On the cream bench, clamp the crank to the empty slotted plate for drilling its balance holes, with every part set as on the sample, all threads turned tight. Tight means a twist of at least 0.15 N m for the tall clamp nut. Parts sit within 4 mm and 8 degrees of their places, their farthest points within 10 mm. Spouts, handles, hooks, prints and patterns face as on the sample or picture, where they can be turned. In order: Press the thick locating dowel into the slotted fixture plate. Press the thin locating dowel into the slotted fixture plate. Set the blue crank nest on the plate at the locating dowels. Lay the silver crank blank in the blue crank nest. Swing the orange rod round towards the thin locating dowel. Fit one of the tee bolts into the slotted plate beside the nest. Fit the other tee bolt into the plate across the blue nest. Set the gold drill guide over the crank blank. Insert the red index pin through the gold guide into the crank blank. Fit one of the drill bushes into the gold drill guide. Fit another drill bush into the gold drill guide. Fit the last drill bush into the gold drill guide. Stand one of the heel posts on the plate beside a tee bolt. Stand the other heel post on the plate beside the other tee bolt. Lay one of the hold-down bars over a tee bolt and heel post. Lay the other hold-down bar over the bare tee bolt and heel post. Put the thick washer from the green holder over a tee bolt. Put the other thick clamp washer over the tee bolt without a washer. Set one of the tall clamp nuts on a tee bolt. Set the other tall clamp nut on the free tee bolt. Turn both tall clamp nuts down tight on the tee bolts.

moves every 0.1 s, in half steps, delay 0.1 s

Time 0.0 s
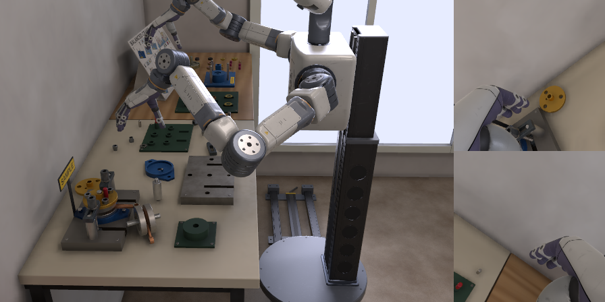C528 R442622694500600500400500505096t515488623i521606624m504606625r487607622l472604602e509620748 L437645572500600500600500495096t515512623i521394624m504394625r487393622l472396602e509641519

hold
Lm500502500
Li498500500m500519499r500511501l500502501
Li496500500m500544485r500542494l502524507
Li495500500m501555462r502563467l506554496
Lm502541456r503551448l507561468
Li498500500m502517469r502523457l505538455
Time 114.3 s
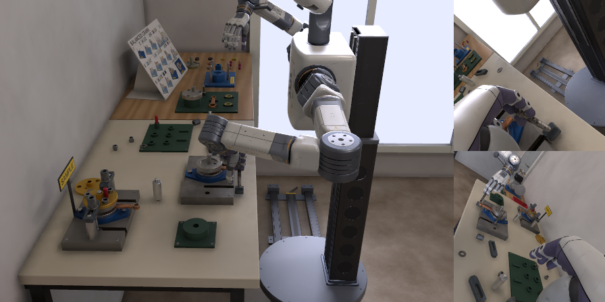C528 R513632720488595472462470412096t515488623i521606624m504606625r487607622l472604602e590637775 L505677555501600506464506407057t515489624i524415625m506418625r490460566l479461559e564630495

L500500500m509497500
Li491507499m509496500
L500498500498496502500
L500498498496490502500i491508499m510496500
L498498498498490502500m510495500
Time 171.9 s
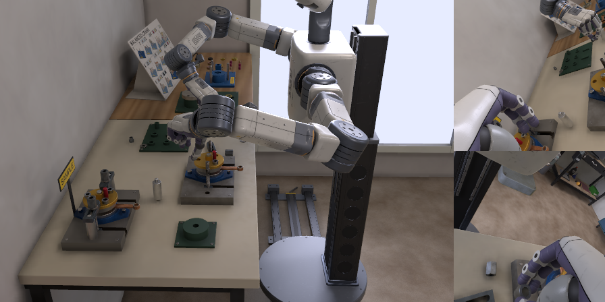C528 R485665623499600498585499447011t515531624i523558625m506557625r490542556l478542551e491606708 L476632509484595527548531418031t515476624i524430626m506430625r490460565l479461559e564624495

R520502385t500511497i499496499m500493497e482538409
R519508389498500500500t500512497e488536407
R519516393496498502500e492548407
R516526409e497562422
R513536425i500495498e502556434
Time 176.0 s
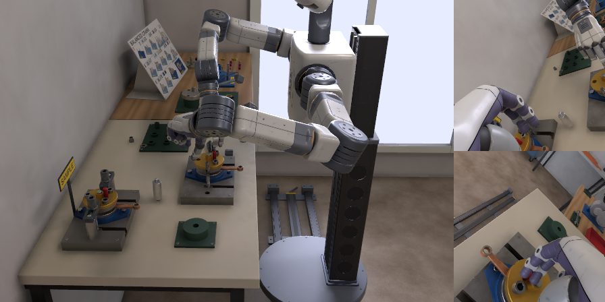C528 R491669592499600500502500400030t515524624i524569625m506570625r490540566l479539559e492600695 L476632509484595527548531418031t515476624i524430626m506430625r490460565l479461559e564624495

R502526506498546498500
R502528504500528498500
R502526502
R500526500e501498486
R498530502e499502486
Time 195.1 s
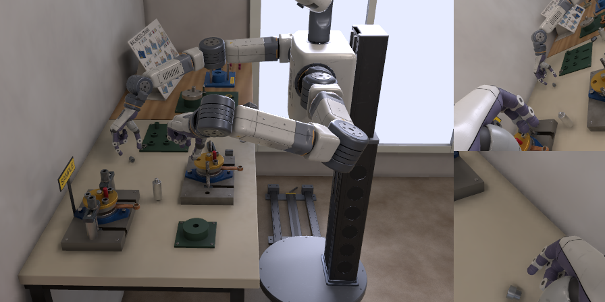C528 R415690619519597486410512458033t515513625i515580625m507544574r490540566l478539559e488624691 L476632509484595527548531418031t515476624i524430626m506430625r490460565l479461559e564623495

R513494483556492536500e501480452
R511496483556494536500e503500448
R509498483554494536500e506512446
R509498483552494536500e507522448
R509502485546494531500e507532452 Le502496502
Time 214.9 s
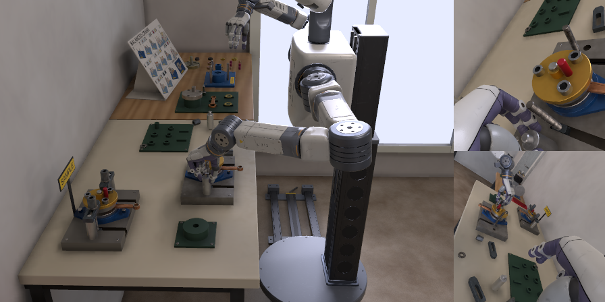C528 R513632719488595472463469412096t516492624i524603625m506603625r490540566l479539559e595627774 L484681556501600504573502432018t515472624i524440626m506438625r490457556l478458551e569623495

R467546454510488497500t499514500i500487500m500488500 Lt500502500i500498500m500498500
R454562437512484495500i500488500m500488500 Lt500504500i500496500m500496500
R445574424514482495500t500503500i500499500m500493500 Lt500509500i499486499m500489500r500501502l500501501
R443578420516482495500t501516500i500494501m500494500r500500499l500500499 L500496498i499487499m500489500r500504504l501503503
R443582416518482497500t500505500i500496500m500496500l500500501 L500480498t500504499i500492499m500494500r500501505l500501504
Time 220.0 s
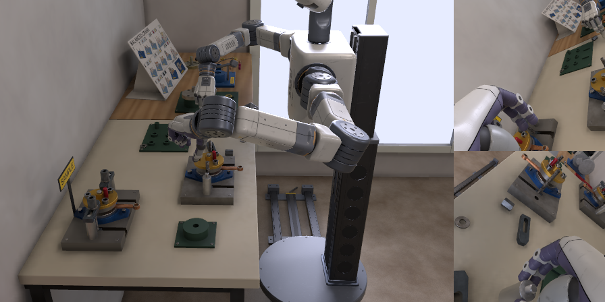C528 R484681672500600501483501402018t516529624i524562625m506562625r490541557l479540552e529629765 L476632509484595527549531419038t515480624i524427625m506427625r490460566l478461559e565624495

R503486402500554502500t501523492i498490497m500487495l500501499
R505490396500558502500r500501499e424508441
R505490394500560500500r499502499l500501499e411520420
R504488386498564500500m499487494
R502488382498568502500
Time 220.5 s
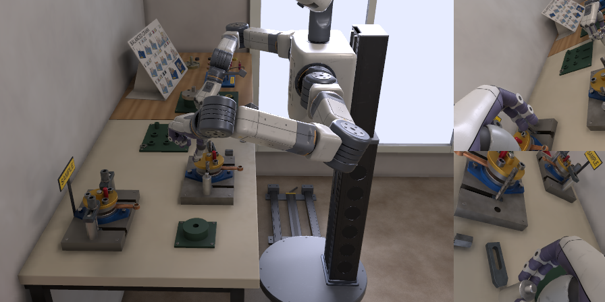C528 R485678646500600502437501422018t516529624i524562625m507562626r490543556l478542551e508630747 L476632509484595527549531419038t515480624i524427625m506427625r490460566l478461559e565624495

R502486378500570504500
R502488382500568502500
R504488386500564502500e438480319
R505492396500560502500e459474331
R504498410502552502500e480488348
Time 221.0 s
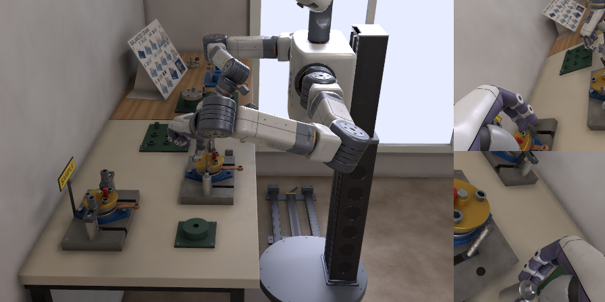C528 R485675616499600501405500469018t516529624i524562625m507562626r490543556l478542551e489628704 L476632509484595527549531419038t515480624i524427625m506427625r490460566l478461559e565623495

R504506436500538500500e493502397
R500508464500520500500e500506442
R499506488500508500500e502506476
R500504498e500504494
hold
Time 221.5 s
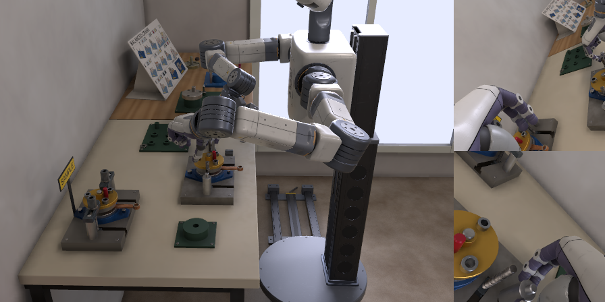C528 R486677607499600502401500488018t516529624i524562625m507562626r490543556l478542551e488629689 L476632509484595527549531419038t515480624i524427625m506427625r490460566l478461559e565623495

hold
hold
hold
R502504500502500502500
R502508500504500502500t501522493i498491497m499486493
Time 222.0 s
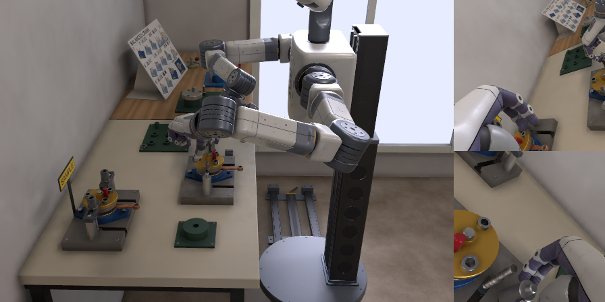C528 R486677607499600502401499488018t516529624i524562625m507562626r490543556l478542551e488630689 L476632509484595527549531419038t515480624i524427625m506427625r490460566l478461559e565623495

R502510498
R500512498
R500512500
R500510502
R500510502
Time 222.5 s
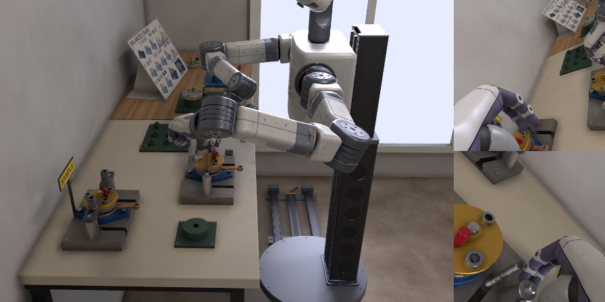C528 R486681607499600504401499488018t516529624i523562625m507561625r490543556l478542551e488631688 L476632509484595527549531419038t515480624i524427625m506427625r490460566l478461559e565623495

R500510500
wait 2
Rt501520493i499492497m499488494
Rt500509498i500496499m499494498
Rt500499500i500501500m500501500
R500500500t500498500i500503500m500503500
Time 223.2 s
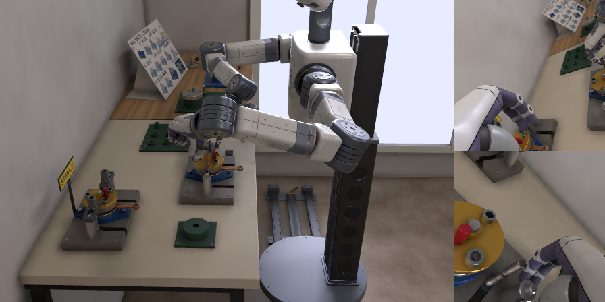C528 R486681607498600504401499488019t515528625i524563625m506562625r490543556l478542551e488632689 L476632509484595527549531419038t515480624i524427625m506427625r490460566l478461559e565623495

Rt500496500i499505500m501504500
R500498500t500488500i500514501m500515500r500499502l500499501
R500486500t500482500i500518501m500520500r500498506l501498505
R502472500500498500500t500487500m500516500r500499504l501499504
R502462506500490500500m500507500r501497504l501498504
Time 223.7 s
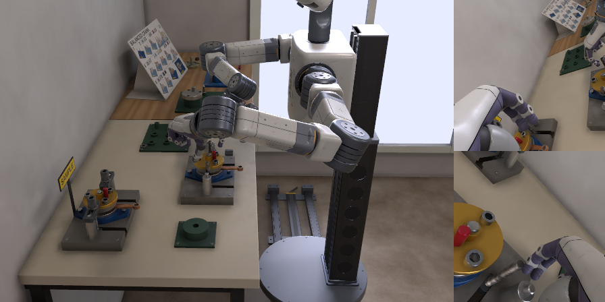C528 R486679607499600504401499487055t515511625i523581626m507582625r490541560l478540554e488630689 L476632509484595527549531419038t515480624i524427625m506427625r490460566l478461559e565623495

R503462516500480500500r501498504l501499504
R504472530500462500500l500499504e500476566
R505480540500446500500r500500502
R507488549500438500500r499500502
R509490549498438498500r499501501
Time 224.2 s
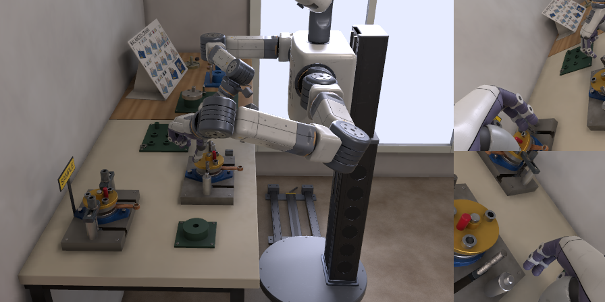C528 R488672616497600503415499448058t515510625i523583626m507583625r490539565l478539559e489626706 L476632509484595527549531419038t515480624i524427625m506427625r490460566l478461559e565624495

R509492549498436498500r500501501
R509492549500434498500r500501501
R509492549500434498500e536496595
R509494549500436498500e538496587
R507494549498436500500
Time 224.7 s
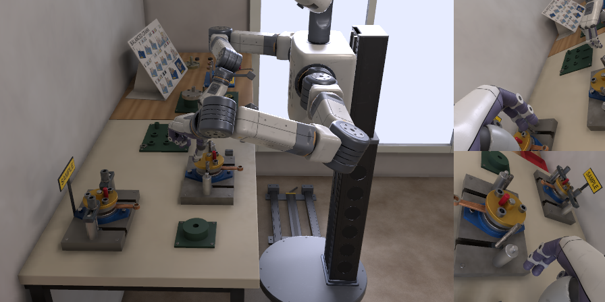C528 R490670627497600501452500412058t515510625i523583626m507583625r490540566l478539559e497626731 L476632509484595527549531419038t515480624i524427625m506427625r490460566l478461559e565624495

R507496549498434500500
R509500549500434498500
R507500549502436498500
R507500549500434498500
R509500549500434500500
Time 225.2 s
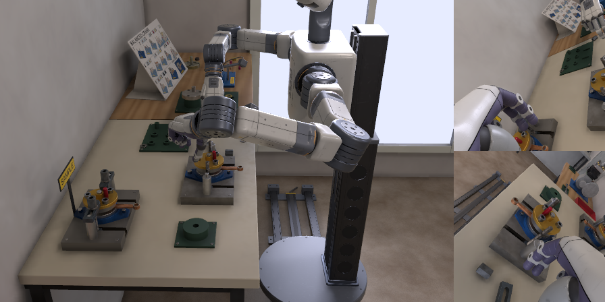C528 R492669640498600500508500400058t515510625i523583626m507583625r490540566l478539559e505629743 L476632509484595527549531419038t515480624i524427625m506427625r490460566l478461559e565623495

R509500549500434500500
R509500547500436498500
R507500547502434498500
R507502549502434500500
R507502549502434500500e493500491
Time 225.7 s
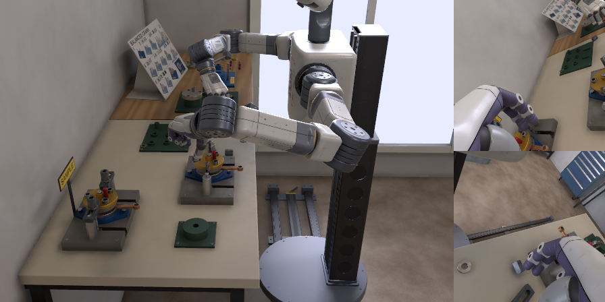C528 R494669652499600499561500421058t515510625i523583626m507583625r490540566l478539559e506634744 L476632509484595527549531419038t515480624i524427625m506427625r490460566l478461559e565623495

R509504547502436500500
R509512547502434500500
R507522549502434500500
R507532549502434500500
R509538549502434500500e495510490
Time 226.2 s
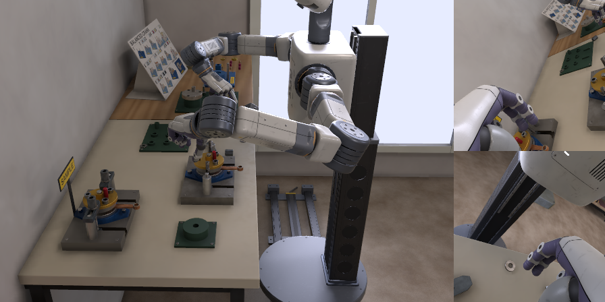C528 R496673665500600499595500468058t515510625i523583626m507583625r490540566l478539559e505636742 L476632509484595527549531419038t515480624i524427625m506427625r490460566l478461559e565624495

R509542549502434500500e496494496
R509540549502434500500e494468498
R509540547502434500500e494456500
R507540547502438500500e494448498
R507540543502444500500e494450496 Le500500500
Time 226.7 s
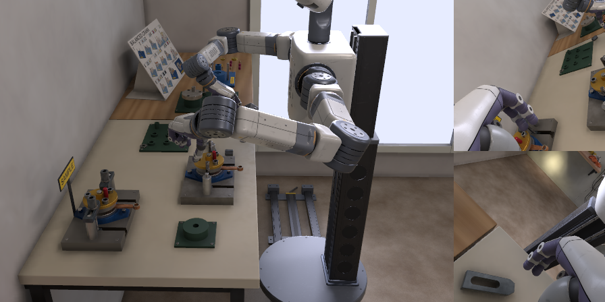C528 R498684677500600500597500525058t515510625i523583626m507583625r490540566l478539559e504629742 L476632509484595527549531419038t515480624i524427625m506427625r490460566l478461559e565623495

R506538536500452500500e496458496
R505530522500470500500e496478494
R501518510500486500500e498498498
Re498502496
R500504500500498500500
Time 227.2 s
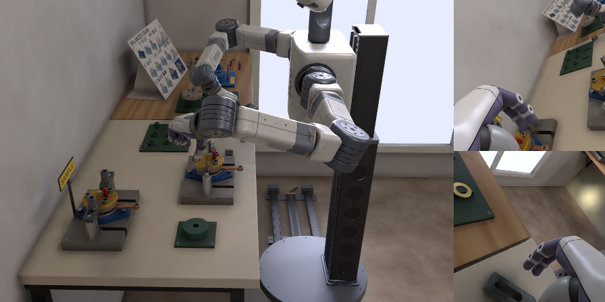C528 R499690683500600500588500548058t515510625i523583626m507583625r490540566l478539559e503624741 L476632509484595527549531419038t515480624i524427625m506427625r490460566l478461559e565623495

R500500500
hold
hold
R500510500t500505500i500496500m500495500
R502522498500502500500
R502532498i500496500m500495500
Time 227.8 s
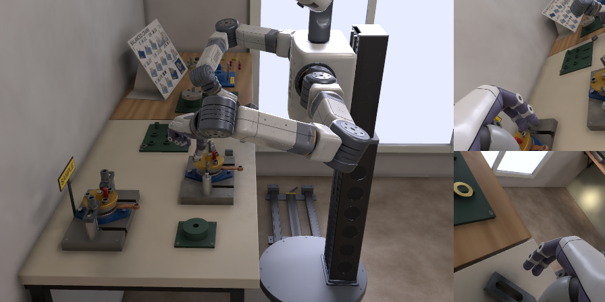C528 R500692683500600500588500548054t515512625i523581626m507581626r490540566l478539559e503625741 L476632509484595527549531419038t515480624i524427625m506427625r490460566l478461559e565623495

R502536498t500504500i500495500m500495500
R502528500t500504500i500495500m500495500
R500516500t500504500i500494500m500495500
Rt499504500i500494500m500495500
Rt499504500i500493500m500495500
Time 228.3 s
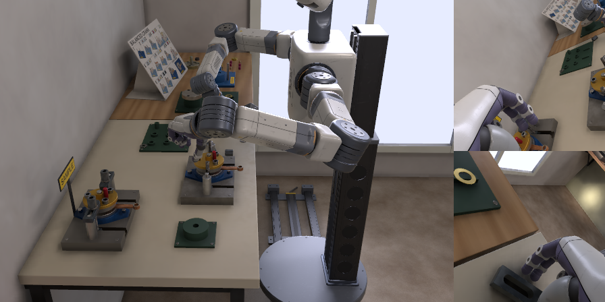C528 R500698682500600500588500547040t516518625i523573626m507573626r490540566l478539559e502628740 L476632509484595527549531419038t515480624i524427625m506427625r490460566l478461559e565623495

Rt500505500i500493500m500494500
Rt500505500i500493500m500494500
Rt500506500i500493500m500494500
Rt500506500i500498500m500494500
Rt500506500m500494500
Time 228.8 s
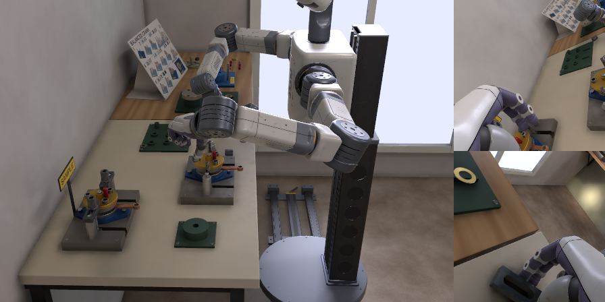C528 R500698682500600500588500547024t515525625i524564626m507564626r490540566l478539559e503628740 L476632509484595527549531419038t515480624i524427625m506427625r490460566l478461559e565623495

R500502500t500504499i500496499m500498499
Rt501511497i499492498m499496497r500500498l501501499
Rt501517495i499489497m499493496r500500497l501501497
Rt501519494m499492496
Rt502519495i499490497m500491497r500500497l501500498
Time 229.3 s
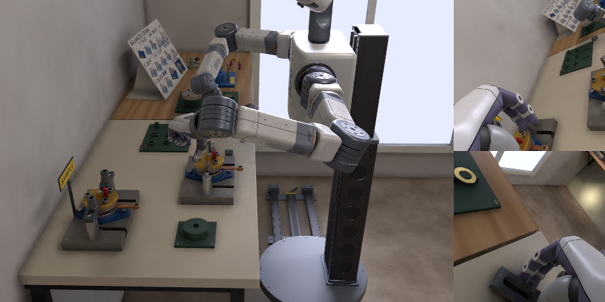C528 R500698682500600500588500547021t515526625i524562626m506563625r490540564l479540557e503628740 L476632509484595527549531419038t515480624i524427625m506427625r490460566l478461559e565623495

Rr500500497l500500498
Rl500500498
Rr500500497l500500498
R500498500l500501498
R500492500
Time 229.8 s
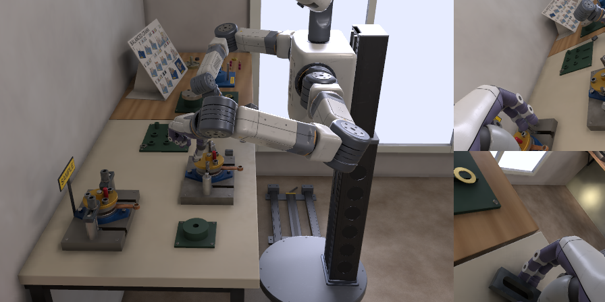C528 R500698682500600500588500547021t515526625i524562626m507562625r490540560l479540554e503628740 L476632509484595527549531419038t515480624i524427625m506427625r490460566l478461559e565623495

R498480494r500501498l500501498
R497462486500502500500
R496442468500506500500
R491426447500510500500i498490497r500501498l500501499e478462462
R489418431500514500500e473460452
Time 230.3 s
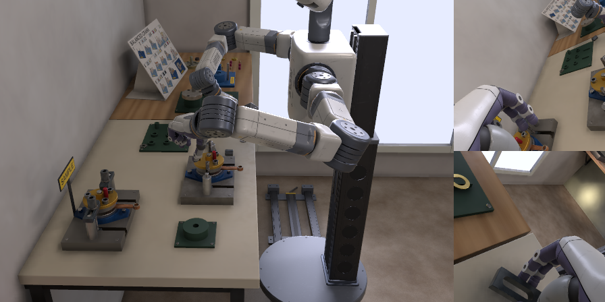C528 R499689678500600500589500545021t515526625i524562626m507562625r490541557l478541552e500623736 L476632509484595527549531419038t515480624i524427625m506427625r490460566l478461559e565624495

R487416421500516500500e472460444
R487422419500516500500r499502499e472460436
R488432415500516500500e473464428
R486448407500518500500e475474426
R483468399500520500500e474486414
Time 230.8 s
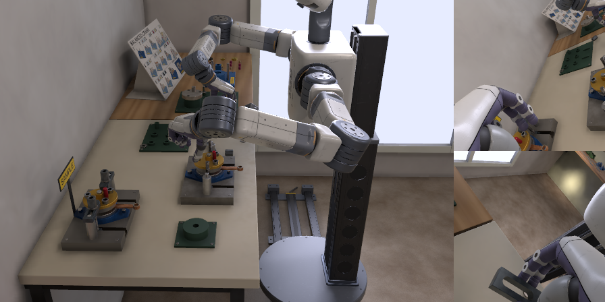C528 R496670657500600501595500532021t515526625i524562626m507562625r490543556l478542551e493614720 L476632509484595527549531419038t515480624i524427625m506427625r490460566l478461559e565624495

R483486393500520500500e476496408
R481496389500520500500e480502404
R483500389500522500500e486502405
R481500389500522500500e492504405
R482496387500522500500e497508400
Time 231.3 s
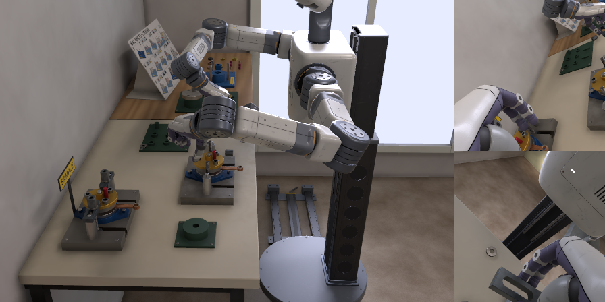C528 R491667629501600502599499513021t515526625i524562626m507562625r489543556l478542551e488614695 L476632509484595527549531419038t515480624i524427625m506427625r490460566l478461559e565624495

R482494385500522500500e505506400
R483496393500520502500e510506404
R484500407498518502500e512518417
R489504431498512502500e510528437
R493510461498508500500
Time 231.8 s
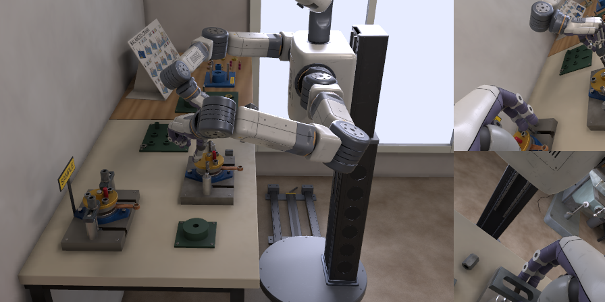C528 R487666602502600502600498496021t515526625i524562626m507562625r489543556l478542551e490618672 L476632509484595527549531419038t515480624i524427625m506427625r490460566l478461559e565624495

R497510486
hold
R500500500500500502500
Rt503519495
hold
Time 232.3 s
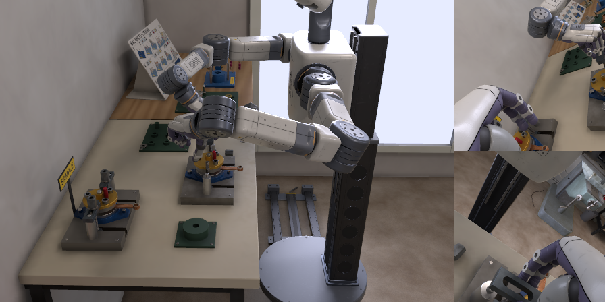C528 R487667599502600501600499493021t515526625i524562626m507562625r489543556l478542551e491619670 L476632509484595527549531419038t515480624i524427625m506427625r490460566l478461559e565624495

hold
R498502500
R498504500498498500500
R500508500
R500510500
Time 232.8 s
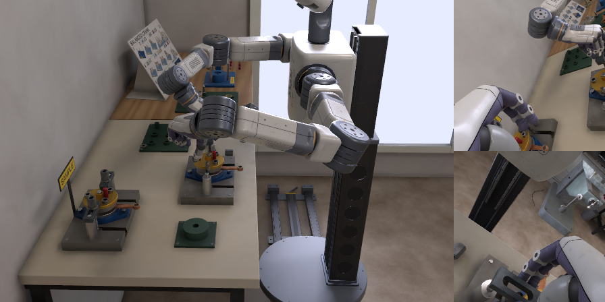C528 R486668598501600501600499494021t516526625i524562626m507562625r489543556l478542551e491620670 L476632509484595527549531419038t515480624i524427625m506427625r490460566l478461559e565624495

R500510500
R500508500
R502508502
R502508502
R500506504
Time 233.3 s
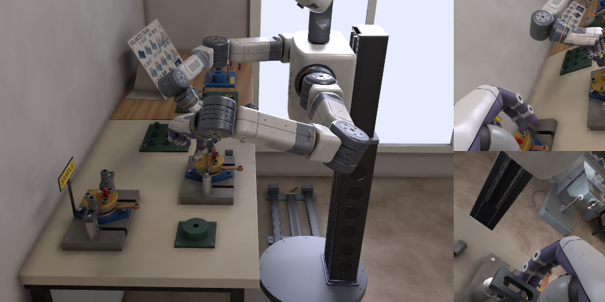C528 R486671599501600501600499494021t516526625i524562626m507562625r489543556l478542551e491621670 L476632509484595527549531419038t515480624i524427625m506427625r490460566l478461559e565624495

R500504504
R500506504
R502506504
R500508504
R500508502
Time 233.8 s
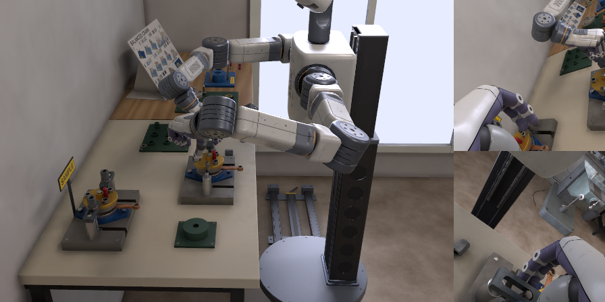C528 R487673600501600501600499494021t516526625i524562626m507562625r489543556l478542551e490622671 L476632509484595527549531419038t515480624i524427625m506427625r490460566l478461559e565624495

R500510500
R500510500
R500510500
R500510500
R500510500
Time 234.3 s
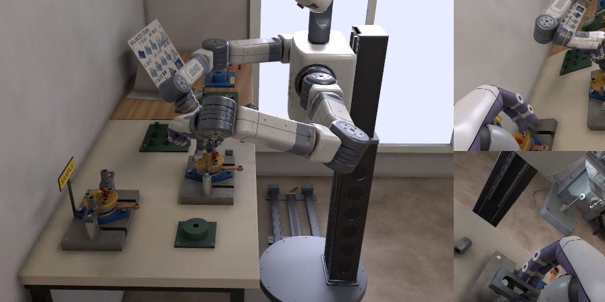C528 R486675600501600501600499494021t516526625i524562626m507562625r489543556l478542551e490624671 L476632509484595527549531419038t515480624i524427625m506427625r490460566l478461559e565624495

R500508500
R500504500
R500502500
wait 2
Rt501510498i499495499m499496499
R500500500t500499500i500499500m500499500
